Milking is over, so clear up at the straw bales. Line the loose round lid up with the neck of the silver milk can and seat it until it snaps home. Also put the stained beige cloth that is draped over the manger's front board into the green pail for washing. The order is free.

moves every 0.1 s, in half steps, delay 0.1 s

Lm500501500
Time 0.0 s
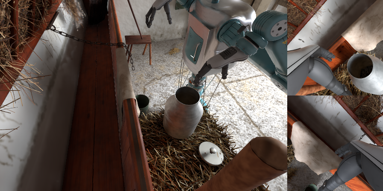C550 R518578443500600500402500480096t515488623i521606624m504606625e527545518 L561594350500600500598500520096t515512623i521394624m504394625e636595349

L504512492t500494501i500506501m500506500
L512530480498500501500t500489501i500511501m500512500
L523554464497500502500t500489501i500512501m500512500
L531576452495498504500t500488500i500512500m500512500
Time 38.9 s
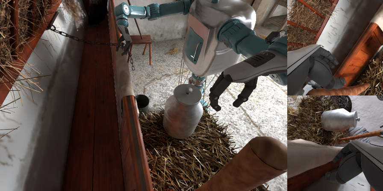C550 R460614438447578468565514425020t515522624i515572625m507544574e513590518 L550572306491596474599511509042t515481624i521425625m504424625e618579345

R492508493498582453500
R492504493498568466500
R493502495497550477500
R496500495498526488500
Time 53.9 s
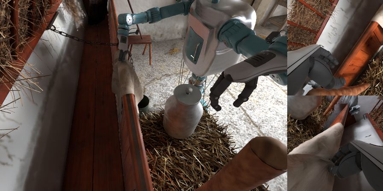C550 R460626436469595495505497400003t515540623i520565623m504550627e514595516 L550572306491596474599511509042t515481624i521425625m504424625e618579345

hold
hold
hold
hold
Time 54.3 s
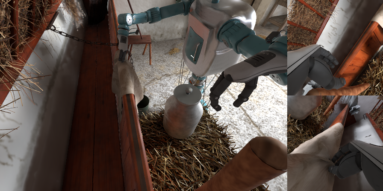C550 R460626436469595495505497400003t515540623i520565623m504550627e514595516 L550572306491596474599511509042t515481624i521425625m504424625e618579345

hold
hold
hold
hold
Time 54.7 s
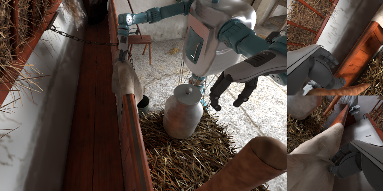C550 R460626436469595495505497400003t515540623i520565623m504550627e514595516 L550572306491596474599511509042t515481624i521425625m504424625e618579345

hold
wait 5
R501480504
R505456509
R515424516502498499500t503523489i500493498m502487492
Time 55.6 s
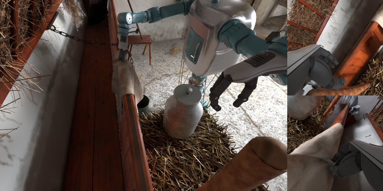C550 R460623437469595496505497400000t516541623i520564623m504550627e514594517 L550572306491596474599511509042t515481624i521425625m504424625e618579345

R527404524502496499500t501515494i500499500m501489494
R540394534502494499500t500510496i501501500m502491495
R549402543502494499500t500513495i501499500
R557412549503492500500t500515494i500495499m503490495
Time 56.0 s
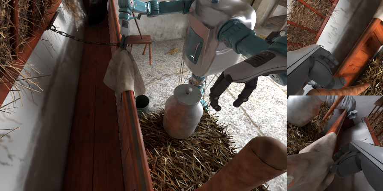C550 R467604442470595496508498400000t518543622i520566624m503549626e513586522 L550572306491596474599511509042t515481624i521425625m504424625e618579345

R562418553504492499500t500518492i500493498m501489494
R569422555503490498500t500521490i500491497m501487493
R570428556503490498500t500523488i500489497
R573434560503490498500
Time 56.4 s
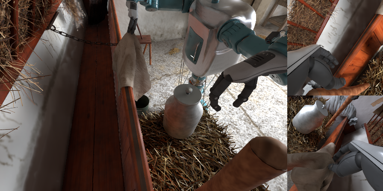C550 R480588453470595495514500401000t519545622i521565624m503549627e511580532 L550572306491596474599511509042t515481624i521425625m504424625e618579345

R576436560505490496500m501486492
R577440561506490498500
R578442563504488499500
R579444565503488498500i500491497
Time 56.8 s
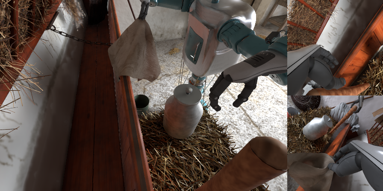C550 R496575466471596496521503402000t521545622i520564624m504549627e512574542 L550572306491596474599511509042t515481624i521425625m504424625e618579345

R579448567505488496500e516460549
R579450567505490496500m502488493e524450563
R577454571506490498500t497517491e532446569
R575466578508488497500m500499499e539452579
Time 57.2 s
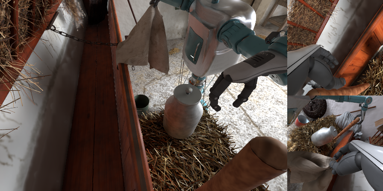C550 R513564480472596496529505404000t520553619i520566624m505537620e516567552 L550572306491596474599511509042t515481624i521425625m504424625e618579345

R563484583506488495500e538472580
R526526571506492495500m500501501e523512571
R485566552506496495500
R454590529505500496500t499512493
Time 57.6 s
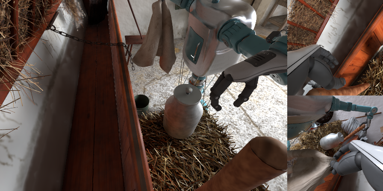C550 R523565496474596499536509407000t519554619i521567624m505537620e523562568 L551572306491596474599511509042t515481624i521425625m504424625e618579345

R442596513504504499500
R439596510504504499500
R440596512504504499500
R444598519504504499500
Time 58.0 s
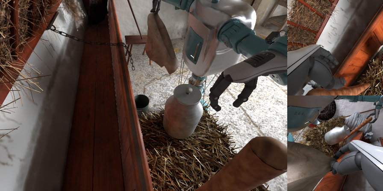C550 R511585499475597503534511407000t519554619i521567624m505537620e523574576 L550572306491596474599511509042t515481624i521425625m504424625e619579345

R450598527504502499500
R455598533504502499500
R457598536504502499500
R456598535504502499500
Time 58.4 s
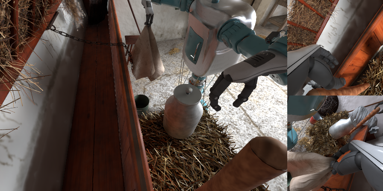C550 R500606506476597506532514406000t519554619i521567624m505537620e525585581 L550572306491596474599511509042t515481624i521425625m504424625e619579345

R455598533504504499500i500487496
R455598530
R457594529502504499500
R465574523
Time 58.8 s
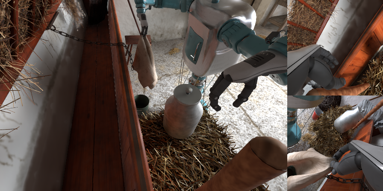C550 R491627513477597509531516406000t519554619i521567624m505537620e529594586 L550572306491596474599511509042t515481624i521425625m504424625e619579345

R474552516503502500500
R488526507
hold
R500498500
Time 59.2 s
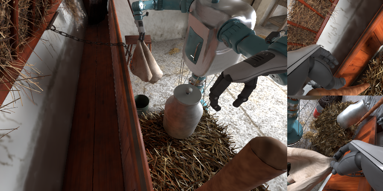C550 R487637516478597511530517406000t519554619i521567624m505537620e530599587 L550572306491596474599511509042t515481624i521425625m504424625e619579345

hold
hold
hold
hold
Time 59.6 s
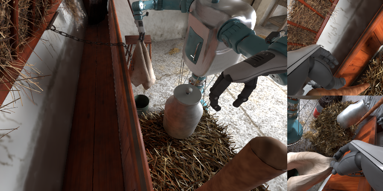C550 R486637516478597511529517406000t519554619i521567624m505537620e530599587 L550572306491596474599511509042t515481624i521425625m504424625e619579345

hold
hold
hold
hold
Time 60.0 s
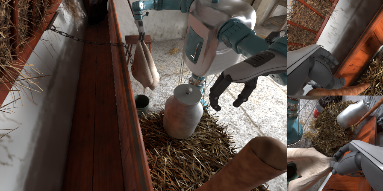C550 R487637516478597511529517406000t519554619i521567624m505537620e530599587 L550572306491596474599511509042t515481624i521425625m504424625e619579345

hold
hold
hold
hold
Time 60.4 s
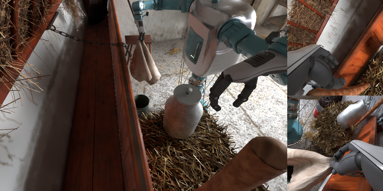C550 R487637516478597511529517406000t519554619i521567624m505537620e530599587 L550572306491596474599511509042t515481624i521425625m504424625e619579345

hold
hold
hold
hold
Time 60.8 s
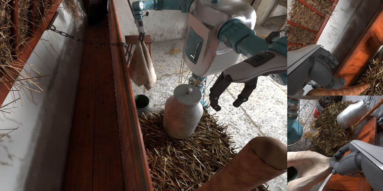C550 R487637516478597511529517406000t519554619i521567624m505537620e530599587 L550572306491596474599511509042t515481624i521425625m504424625e619579345

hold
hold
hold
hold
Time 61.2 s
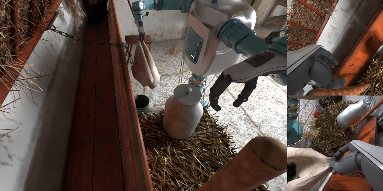C550 R487637516478597511529517406000t519554619i521567624m505537620e530599587 L550572306491596474599511509042t515481624i521425625m504424625e619579345

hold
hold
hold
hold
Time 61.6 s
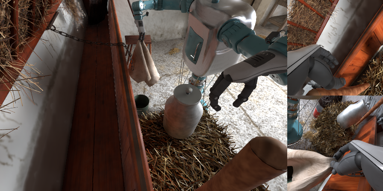C550 R487637516478597511529517406000t519554619i521567624m505537620e530599587 L550572306491596474599511509042t515481624i521425625m504424625e619579345

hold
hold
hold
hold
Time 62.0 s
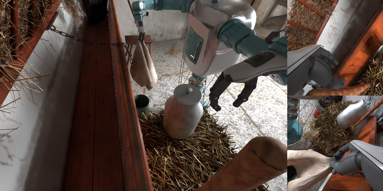C550 R487637516478597511529517406000t519554619i521567624m505537620e530599587 L550572306491596474599511509042t515481624i521425625m504424625e619579345

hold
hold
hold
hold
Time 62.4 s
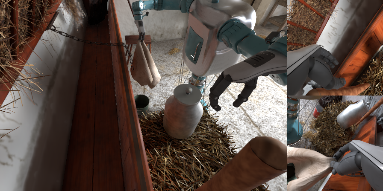C550 R487637516478597511529517406000t519554619i521567624m505537620e530599587 L550572306491596474599511509042t515481624i521425625m504424625e619579345

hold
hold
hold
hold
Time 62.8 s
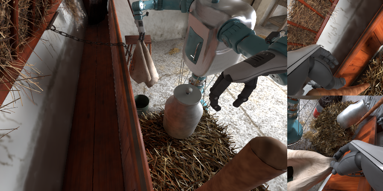C550 R487637516478597511529517406000t519554619i521567624m505537620e530599587 L550572306491596474599511509042t515481624i521425625m504424625e619579345

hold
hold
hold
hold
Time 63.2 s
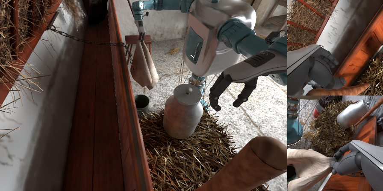C550 R487637516478597511529517406000t519554619i521567624m505537620e530599587 L550572306491596474599511509042t515481624i521425625m504424625e619579345

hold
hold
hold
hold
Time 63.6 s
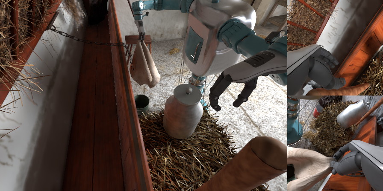C550 R487637516478597511529517406000t519554619i521567624m505537620e530599587 L550572306491596474599511509042t515481624i521425625m504424625e619579345

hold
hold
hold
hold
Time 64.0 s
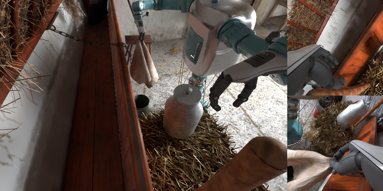C550 R487637516478597511529517406000t519554619i521567624m505537620e530599587 L550572306491596474599511509042t515481624i521425625m504424625e619579345

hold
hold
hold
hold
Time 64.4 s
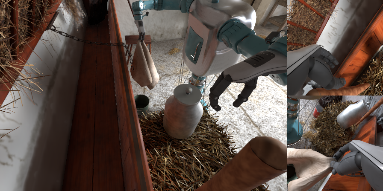C550 R487637516478597511529517406000t519554619i521567624m505537620e530599587 L550572306491596474599511509042t515481624i521425625m504424625e619579345

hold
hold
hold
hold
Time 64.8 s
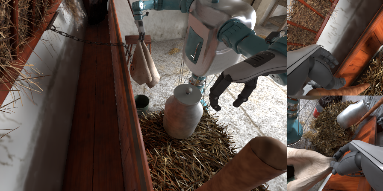C550 R487637516478597511529517406000t519554619i521567624m505537620e530599587 L550572306491596474599511509042t515481624i521425625m504424625e619579345

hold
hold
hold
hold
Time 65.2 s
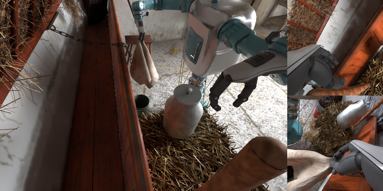C550 R487637516478597511529517406000t519554619i521567624m505537620e530599587 L550572306491596474599511509042t515481624i521425625m504424625e619579345

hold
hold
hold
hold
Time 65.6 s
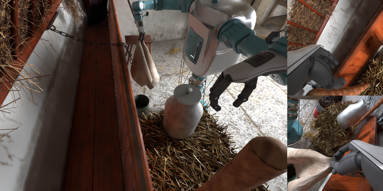C550 R487637516478597511529517406000t519554619i521567624m505537620e530599587 L550572306491596474599511509042t515481624i521425625m504424625e619579345

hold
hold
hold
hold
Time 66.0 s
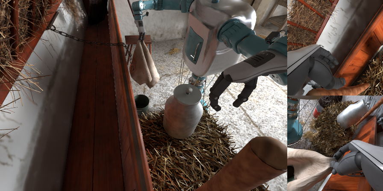C550 R487637516478597511529517406000t519554619i521567624m505537620e530599587 L550572306491596474599511509042t515481624i521425625m504424625e619579345

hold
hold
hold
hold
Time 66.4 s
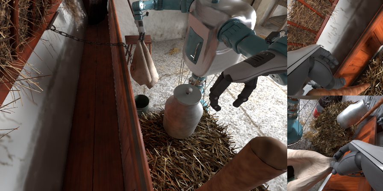C550 R487637516478597511529517406000t519554619i521567624m505537620e530599587 L550572306491596474599511509042t515481624i521425625m504424625e619579345

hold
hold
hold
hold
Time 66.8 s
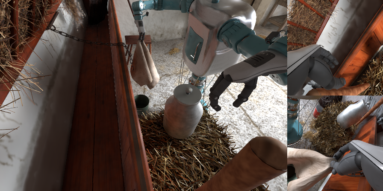C550 R487637516478597511529517406000t519554619i521567624m505537620e530599587 L550572306491596474599511509042t515481624i521425625m504424625e619579345

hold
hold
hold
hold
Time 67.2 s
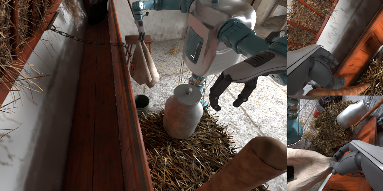C550 R487637516478597511529517406000t519554619i521567624m505537620e530599587 L550572306491596474599511509042t515481624i521425625m504424625e619579345

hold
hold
R500502500e499510498 L500504500
R499508498e499518498 L500510500e500510500
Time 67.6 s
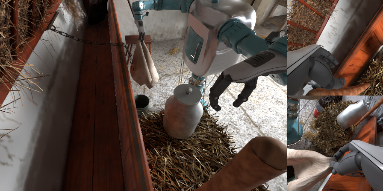C550 R487637516478597511529517406000t519554619i521567624m505537620e530599587 L550572306491596474599511509042t515481624i521425625m504424625e619579345

R499518498e497526500 L499518498e499518498
R500524500e496532501 L497526500e497526500
R500534500e494542502 L497536500e494536499
R500540500e494548502 L498540501e493544498
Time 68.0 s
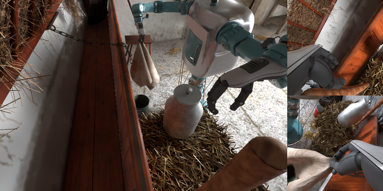C550 R486641515478597511530517406000t519554619i521567624m505537620e529604586 L550577306491596474599511509042t515481624i521425625m504424625e618583345

R500548500e494552502 L500548500e493550498
R500554500499500498500e495554504 L500554500e495556497
R499550498e494552502 L500552500e493554498
R499544498e492546503 L499546498500500497500e490548497
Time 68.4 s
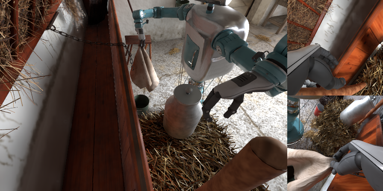C550 R486652515478597510529517406000t519554619i521567624m505537620e528615587 L550587306491596474599511509042t515481624i521425625m504424625e617593344

R500542500e492546503 L499544498e490548497
R500544500e492548503 L500544500e490552497
R500544500e492550503 L500544500e490554497
R500544500e492550503 L500546500e489554496
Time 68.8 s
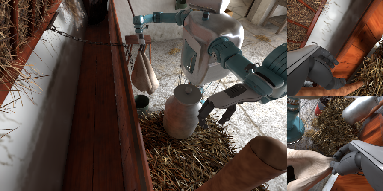C550 R486662515478597510530516406000t519554619i521567624m505537620e527625588 L549597306493596474599510509042t515481624i521425625m504424625e615604344

R500542500e491548502 L500542500e488552497
R500542500e491546502 L500544500e488552497
R500540500e491544502 L500542500e488550497
R500540500e491544502 L499542498e488550497
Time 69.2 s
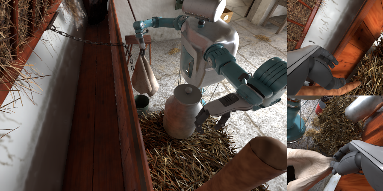C550 R486671515478597510530517406000t519554619i521567624m505537620e525635589 L549606306492596474599510509042t515481624i521425625m504424625e613615343

R500540500502500499500e491544502 L500540500e485548497
R500540500e492542503 L500540500e486548496
R500534500e492540503 L500536500e488544497
R500534500e494540505 L500538500e488544497
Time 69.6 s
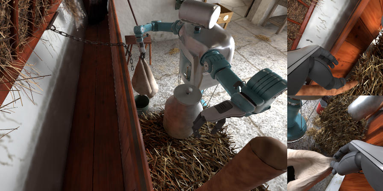C550 R486680515479597511530517406000t519554619i521567624m505537620e523644589 L549615305492596474599510509042t515481624i521425625m504424625e610626343

R500538500e494540505 L500538500e488546497
R500536500e494540505 L500536500e485544497
R500534500e494540505 L500536500e485542497
R500536500e494540505 L500536500e485544497
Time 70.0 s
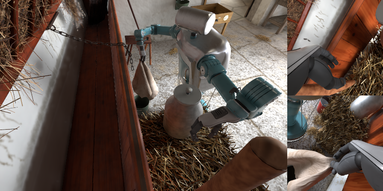C550 R486687515479597511530517406000t519554619i521567624m505537620e522653590 L549622305492596474599510509042t515481624i521425625m504424625e607635342

R500538500e494540505 L500538500e485544497
R502534499e491538505 L500534500e485540497
R502536499e491540505 L500538500e485544497
R500538500e492544506 L500540500e482548497
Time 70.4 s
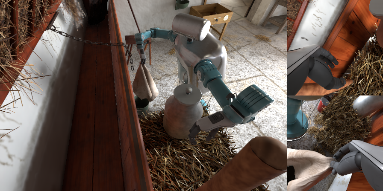C550 R486695515479597511530517406000t519554619i521567624m505537620e520661591 L549630306492596474599510509042t515481624i521425625m504424625e604644341

R500542500e494546505 L500544500e482552497
R501538502e494542505 L500540500e482546497
R500534500e494540505 L502536499e483542495
R500532500e492538503 L502534499e485540497
